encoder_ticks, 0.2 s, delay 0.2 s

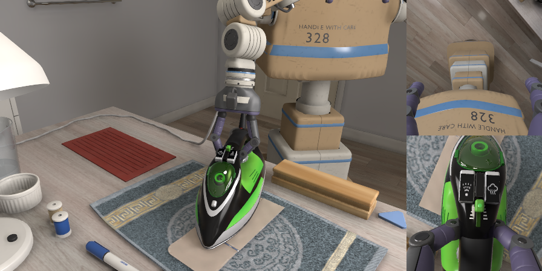R joints 108 -10 115 65 63 14 -36, 555 -407 853, 24 -10 -97, -39 -92 0, 4, tips 0 -12 145, 0 9 145. L joints 164 -19 -138 64 45 89 0, 280 -48 1154, 0 0 -100, 0 -100 0, 126, tips 0 75 146, 0 -74 147. Torso joints 405. Camera 1166 -524 1184, -91 8 -41, 9 100 0
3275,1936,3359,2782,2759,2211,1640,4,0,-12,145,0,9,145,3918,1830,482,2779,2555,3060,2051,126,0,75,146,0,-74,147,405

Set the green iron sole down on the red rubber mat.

3302,1967,3364,2720,2783,2261,1666,0,0,10,135,0,-18,129,3922,1831,481,2784,2557,3057,2052,126,0,75,146,0,-74,147,405
